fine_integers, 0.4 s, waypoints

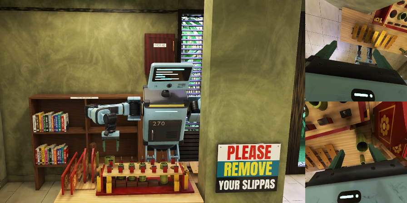R 460 -399 937, 0 0 -100, 0 -100 0, 74. L 430 266 1233, 0 0 -100, 0 -100 0, 110. Base. Camera 2142 -248 1538, -98 7 -17, 7 100 1
46007,-39891,93689,-31399,40,-20,7387,42992,26568,123345,31384,38,-22,11000,0,0,0

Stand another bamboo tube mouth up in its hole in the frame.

43870,-42025,91098,-31437,62,-261,7387,42920,26571,123421,31391,34,-7,11000,-49,7,-1
